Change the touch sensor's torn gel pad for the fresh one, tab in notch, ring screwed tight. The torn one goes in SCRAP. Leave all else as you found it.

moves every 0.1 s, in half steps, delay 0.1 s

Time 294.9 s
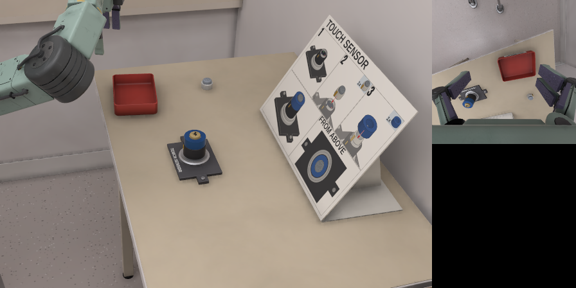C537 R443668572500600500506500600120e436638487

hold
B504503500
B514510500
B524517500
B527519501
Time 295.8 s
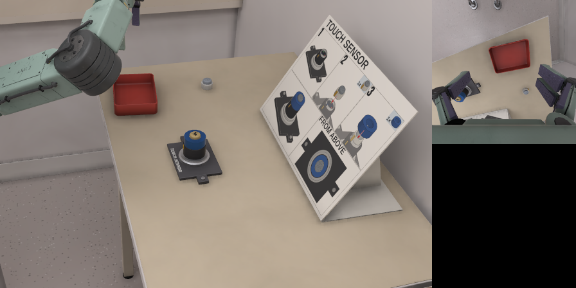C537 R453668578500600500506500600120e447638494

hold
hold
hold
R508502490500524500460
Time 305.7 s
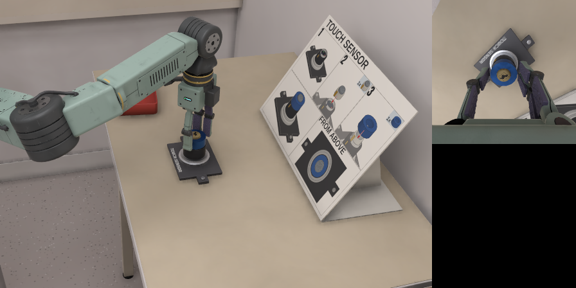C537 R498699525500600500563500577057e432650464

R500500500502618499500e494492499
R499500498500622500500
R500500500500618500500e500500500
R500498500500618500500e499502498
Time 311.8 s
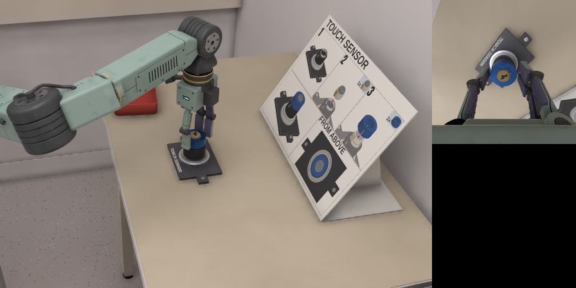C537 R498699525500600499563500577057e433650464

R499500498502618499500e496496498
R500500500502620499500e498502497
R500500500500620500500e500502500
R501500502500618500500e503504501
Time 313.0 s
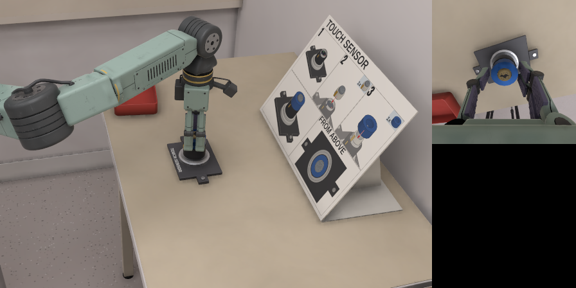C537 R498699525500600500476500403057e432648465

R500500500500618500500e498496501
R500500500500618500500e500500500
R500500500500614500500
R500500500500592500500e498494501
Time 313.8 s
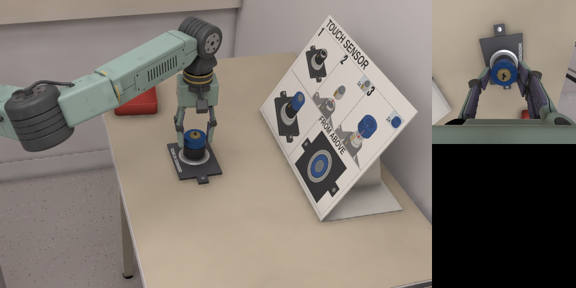C537 R498699525500600500401500485049e432649464

R500500500500454500500
R500500500500422500500e508528495
R500498500500396500494
R500498500500384500500
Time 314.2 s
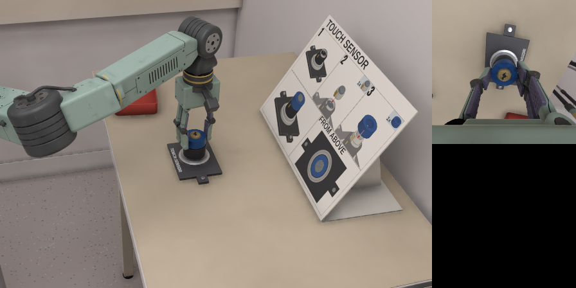C537 R498699525500600500415500448049e433651464

R500498500500384500500
R500498500500382500500e506516499
R500500500500384500500e500500500
R500500500500384500500
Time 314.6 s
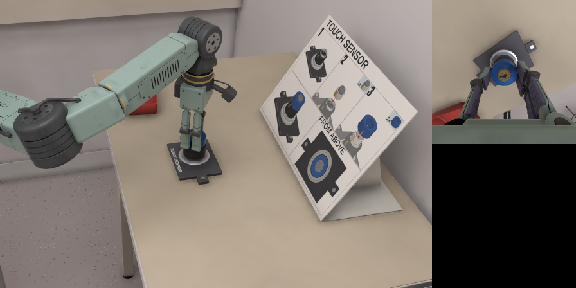C537 R498699525500600500482500402048e435657463

R500500500500384500500e499502498
R500498500500382500500e497494499
R500500500500382500500
R500500500500382500500e497498499
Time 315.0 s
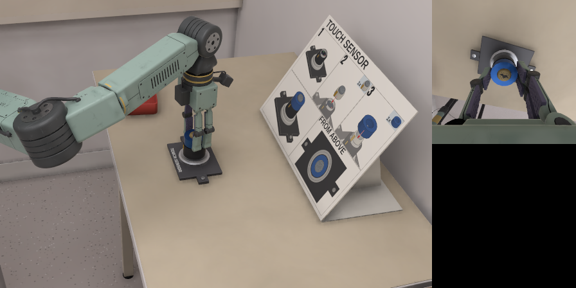C537 R498699525500600500570500428048e435657463

R500500500500384500500e497496499
R500500500500382500500
R500500500500382500500e500498500
R500498500500382500500e497494499
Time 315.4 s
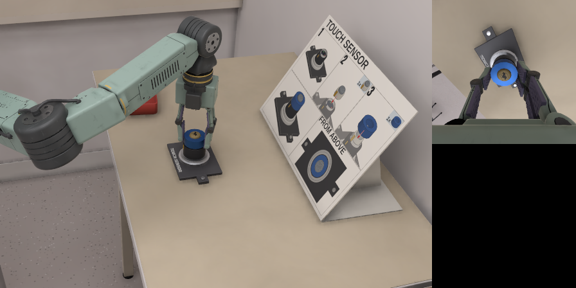C537 R498699524500600500600500493048e435658463

R500500500500382500500
R500500500500382500500e497496499
R500500500500384500500
R500500500500382500500e503504501
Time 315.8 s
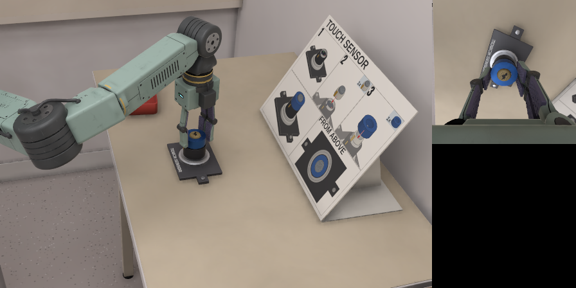C537 R498699524500600500563500578048e435657463

R500500500500382500500e498494501
R498500501500382500500
R498500501500388500500
R498500501500406500500
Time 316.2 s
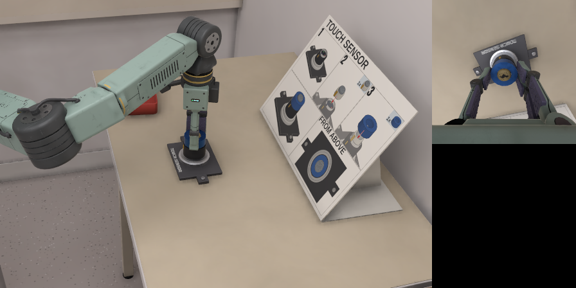C537 R498699524501600500485500599048e435658463

R498500501500430500510
R498500501498460501509
R498500501500480500500
R500500500500492500500
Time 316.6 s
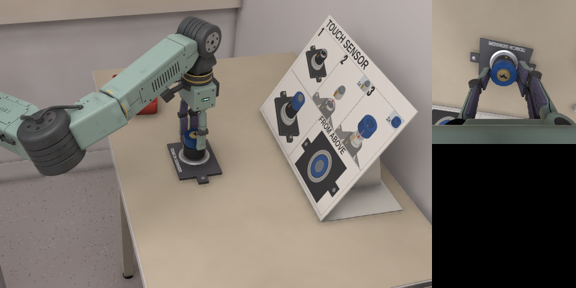C537 R498699525500600500452500588058e436661463

hold
hold
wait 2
R502500499500512500500
R502500499500530500500
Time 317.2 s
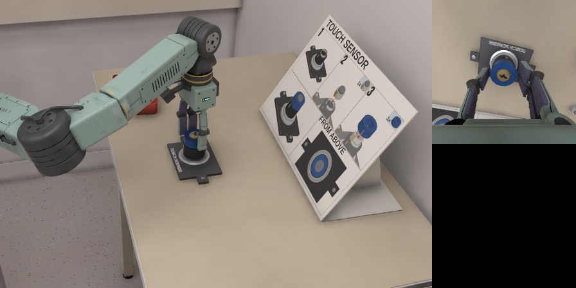C537 R498699525500600500451500587058e436661463

R500500500500566500500
R500500500500598500500
R500498500500616500500e487466501
R500498500500618500500
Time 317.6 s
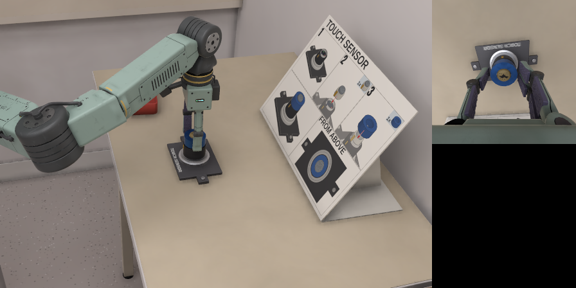C537 R498699524500600500503500600058e434656463

R500498500500618500500
R500500500502620499500
R500500500502622499500
R499500498500620500500
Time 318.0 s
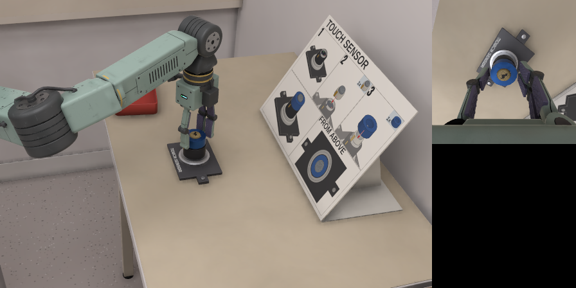C537 R498699525500600500571500571058e433651464

R500500500501618502500e497490502
R500500500500620500500e502502499
R500500500500620500500e503510498
R500500500500620500500
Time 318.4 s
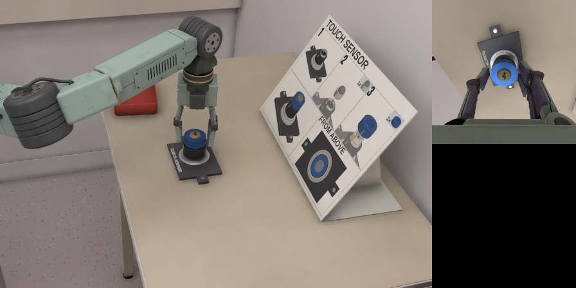C537 R498699524500600500598500481058e432648465

R500500500500618500500e501506497
R500500500500620500500
R501502502500618500500e501506497
R500500500500620500500e500502500
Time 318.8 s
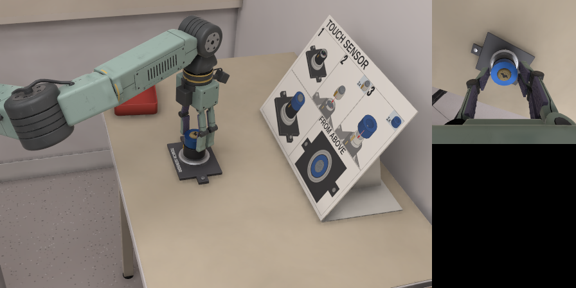C537 R498699524500600500549500413058e432648465

R500500500500618500500e499502498
R499500498500620500500e499500498
R500500500500620500500e498496501
R500500500500620500500e502504499
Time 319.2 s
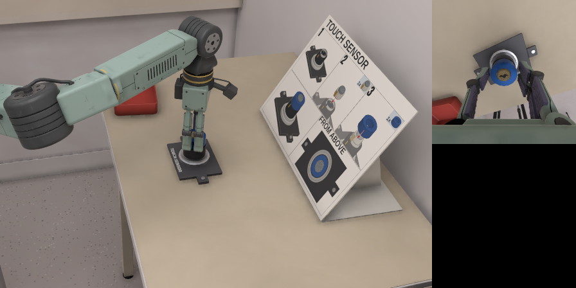C537 R498699524500600500477500403058e431648464

R500500500500620500500
R500500500500618500500e503504501
R500500500500596500500e504508500
R501500502500570500485
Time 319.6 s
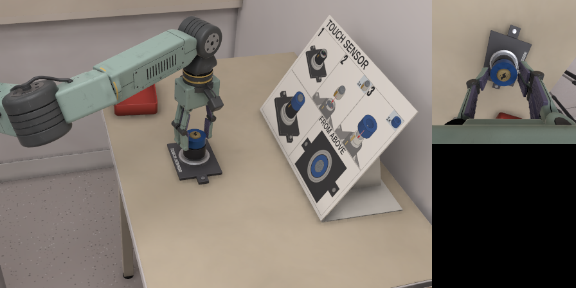C537 R498699524500600500411500454058e431648464

R500500500500542500500
R500500500500516500500
R500500500500482500500
R500500500500452500500
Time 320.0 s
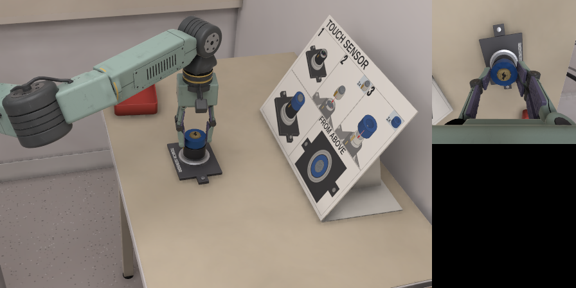C537 R498699525500600500401500485049e431648465

R500500500500420500500
R500500500500396500500
R500500500500384500490
R500500500500382500500e515536498
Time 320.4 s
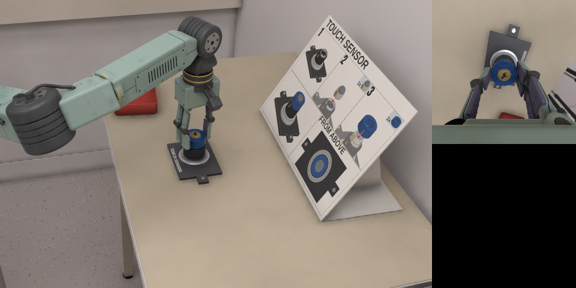C537 R498699525500600500428500431048e433653464

R500500500500382500500
R500500500500382500500e504512500
R500500500500382500500e498496501
R500500500500380500500
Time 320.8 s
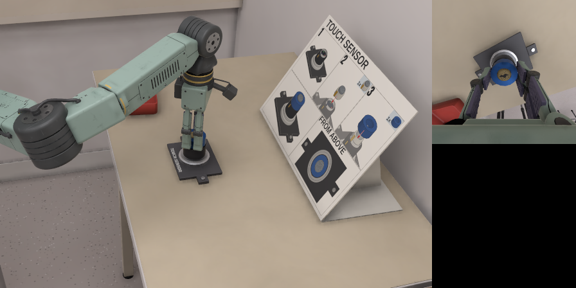C537 R498699525500600500504500400048e434656463

R500500500499382498500e500500500
R500500500500382500500e496496498
R500500500500382500500
R500500500500382500500e500500500
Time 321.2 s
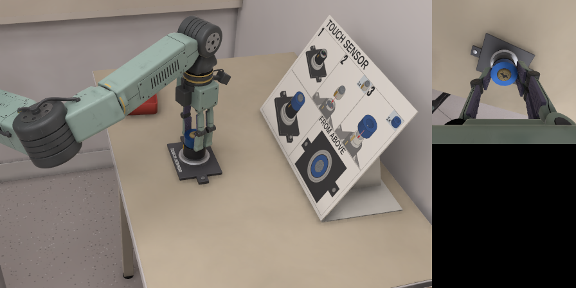C537 R498699524500600500578500437048e435657463

R500500500500382500500e497496499
R500500500500380500500
R500500500500384500500e497496499
R500500500502380499500
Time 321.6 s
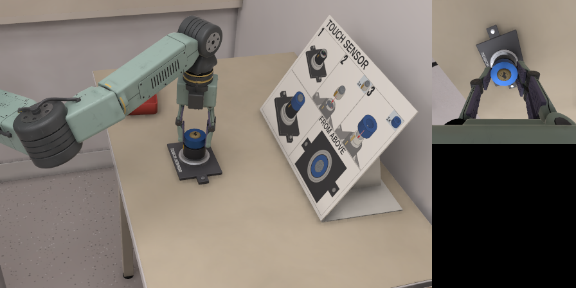C537 R498699524500600500599500517048e435657463

R500500500502382499500e502506499
R500500500500382500500e497494499
R500498500500382500500
R500498500500382500500e503504501
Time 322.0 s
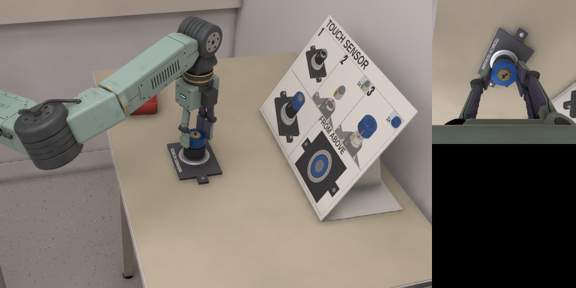C537 R498699524500600500552500585048e435657463

R500498500500382500500e498494501
R498498501500386500500
R500496500500406500500
R500498500501432502500
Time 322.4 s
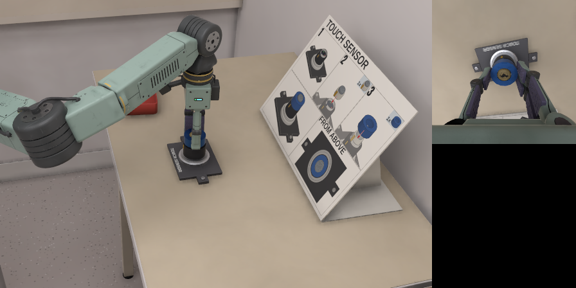C537 R498698524500600500481500598048e435657463

R500498500501462502500
hold
hold
hold
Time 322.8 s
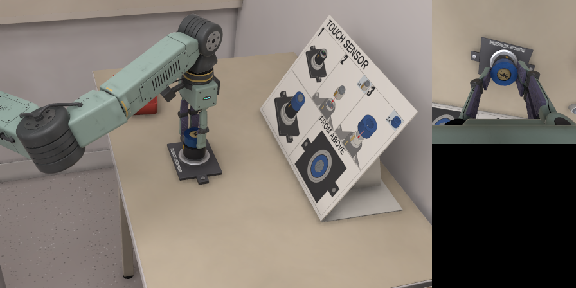C537 R498698524500600500451500587048e436659463

R500482500
R499462498500502500500
R497444483500508500500
R493442462500514500500
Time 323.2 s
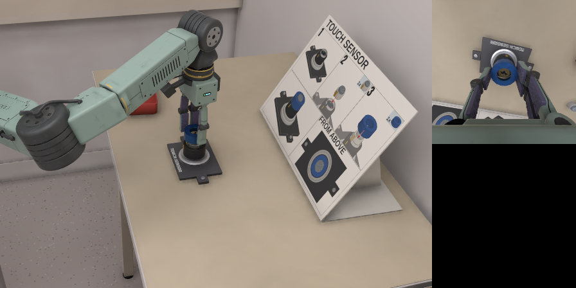C537 R498693524500600500452500588048e435656464

R489466434500516500500
R487496411500516500500e451498460
R486514398500518500500
R484520399498516501500
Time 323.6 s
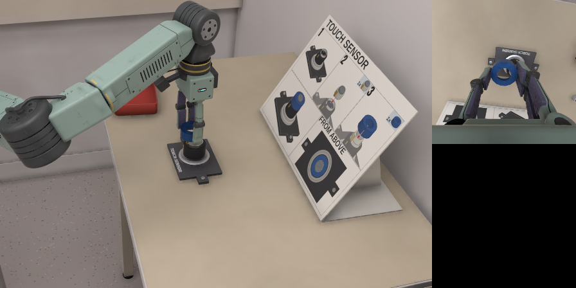C537 R496687509500600501462499593048e425655456

R484536411498518501500
R487556426498518501500e450514465
R492574453500518500500e458506474
R497582476500516500500e475514483
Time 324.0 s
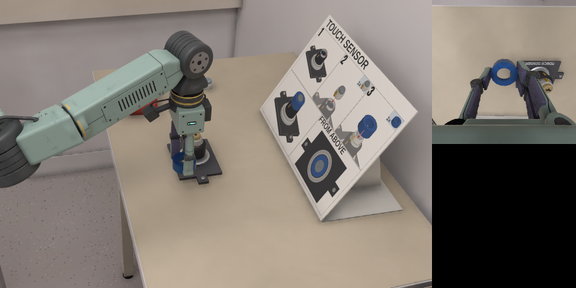C537 R493697492500600500475500597048e416658449

R500574496
R500558500
R500532500
R500518500
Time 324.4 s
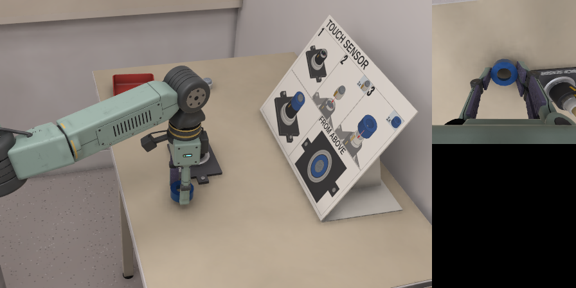C537 R493711490499600500480500598048e415663447

R500508500
hold
hold
R500500500500500500510
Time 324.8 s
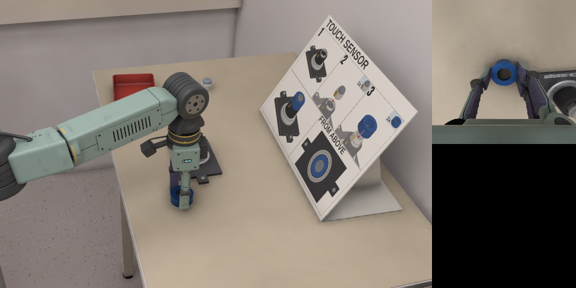C537 R493712490500600500480500598048e414663447

hold
hold
hold
hold
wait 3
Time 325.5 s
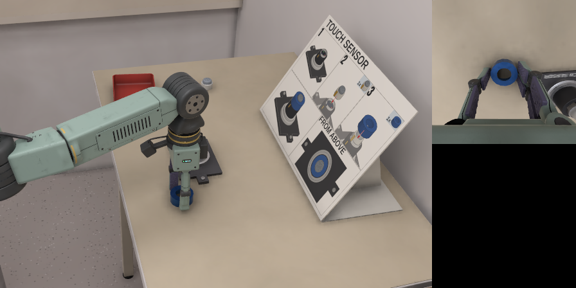C537 R493712490500600500480500598058e414663447

hold
hold
R500478500
R500452500
R499420503500498500500
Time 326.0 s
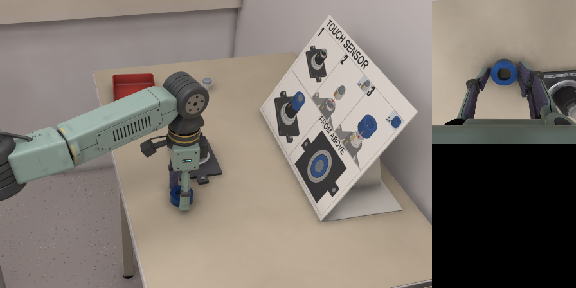C537 R493711490500600500480500598058e414663447

R501404513500496500487
R507410541500494500500
R512430573500492500500
R517462595500492500500
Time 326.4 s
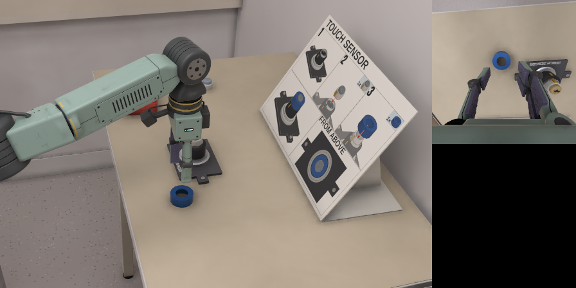C537 R494691496500600500477500597047e419652453

R519484610500494500500
R517502607500496500500
R515510596500496500500e549488545
R511528566500496500500
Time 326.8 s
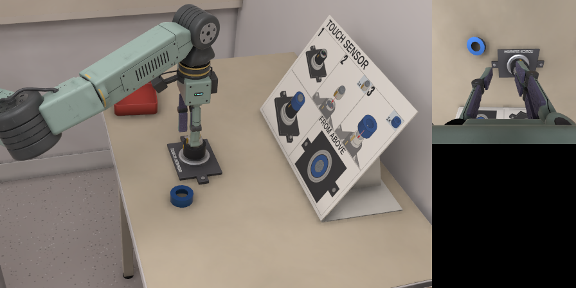C537 R497688518500600500473500596045e431649463

R505544535
R502548511
R501540502
R500522500
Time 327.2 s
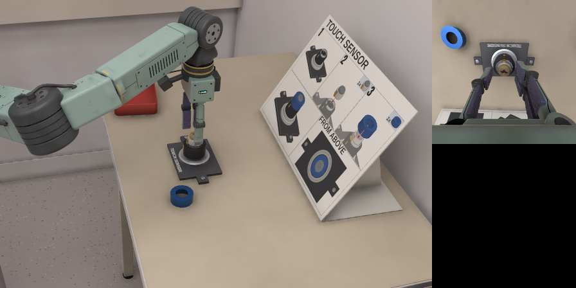C537 R498696524500600500471500596045e433652464

hold
hold
R500500500500500500479
hold
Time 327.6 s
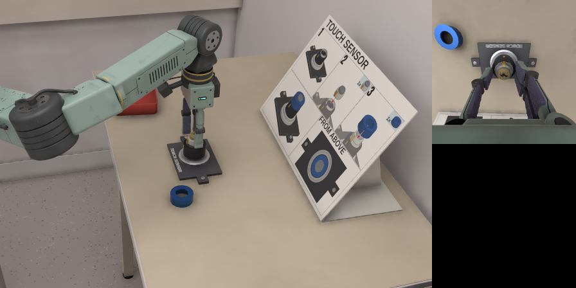C537 R498698525500600500471500596045e433653464

hold
hold
hold
hold
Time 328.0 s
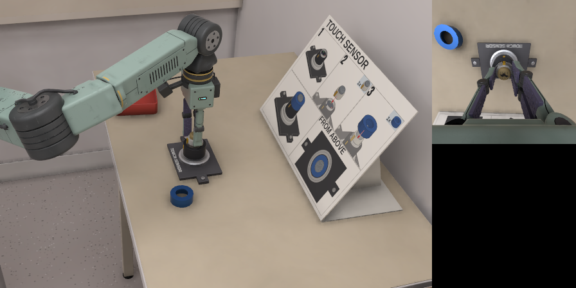C537 R498698525500600500471500596031e433653464

hold
R500500500500500500491
hold
hold
hold
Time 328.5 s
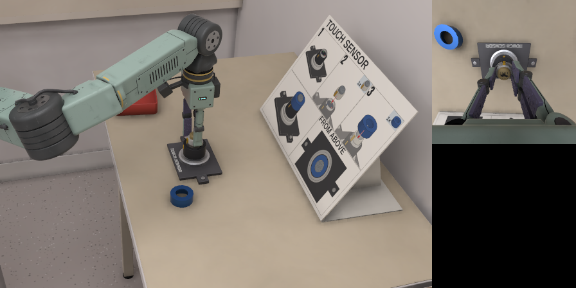C537 R498698525500600500471500596030e433653464

hold
R500482500
R497464502
R483452522
R469456548
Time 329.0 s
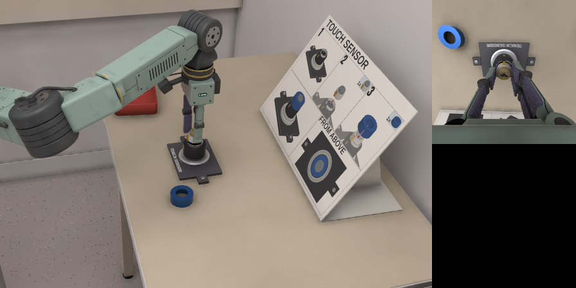C537 R498693525500600500471500596030e433650465

R453472572
R444494584
R440504589
R439506587e515482528
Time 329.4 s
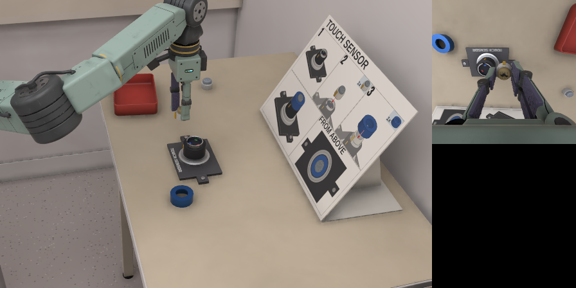C537 R489688538501600499471501596030e435646469

R437506589e518484533
R438506590e535508537
R441506591e541514543
R442506588
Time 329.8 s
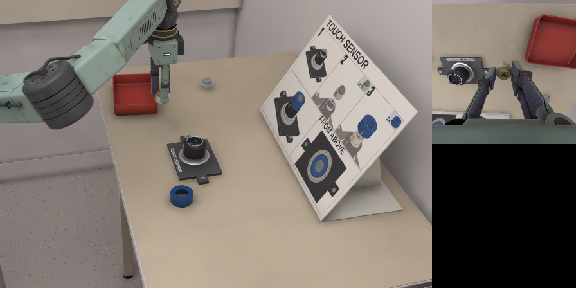C537 R475690559501600499471501596030e442645478

R439506587
R439506587e543510561
R445516579e543522558
R455524568
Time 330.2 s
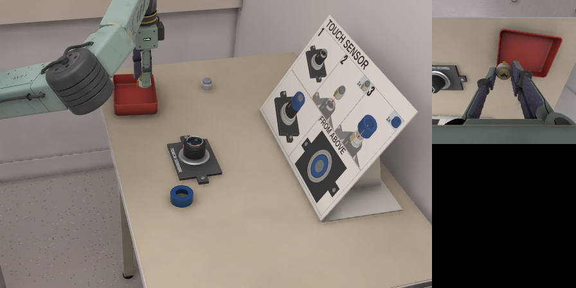C537 R464691575501600499471501596030e447644487

R473528543
R487526520
R496518505
hold
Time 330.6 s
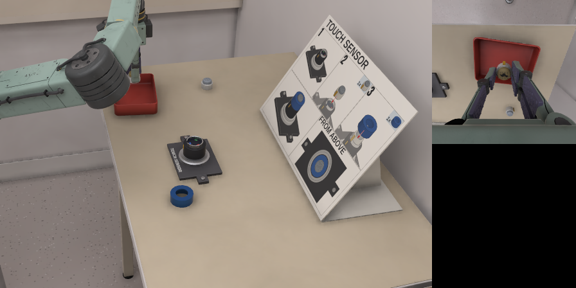C537 R457696585500600499471501596030e452646496

R500500500
hold
R500504500
R500520500
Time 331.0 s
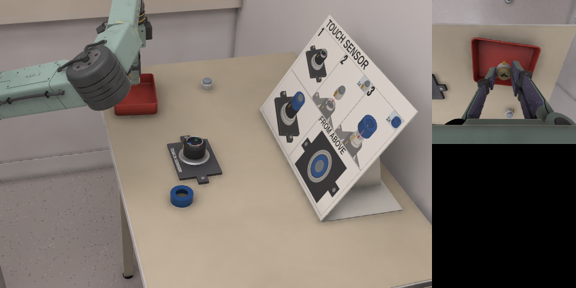C537 R457697585500600500471500596030e452647495

R500538500
R500550500
R500552500
R500540500
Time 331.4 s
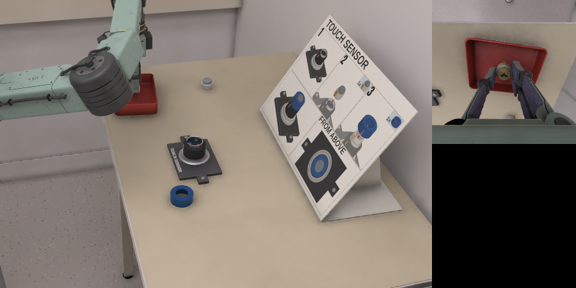C537 R457707585500600500471500596030e454651495

R500522500
hold
R500502500
hold
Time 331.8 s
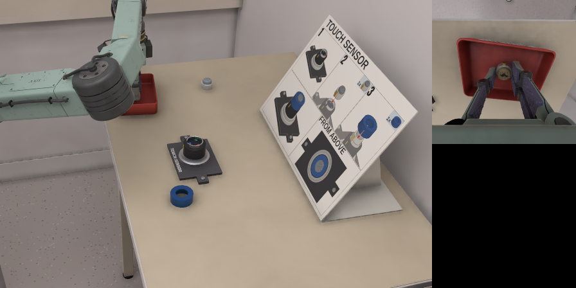C537 R457710585500600500471500596030e454652495

hold
R500500500500500500512
hold
hold
hold
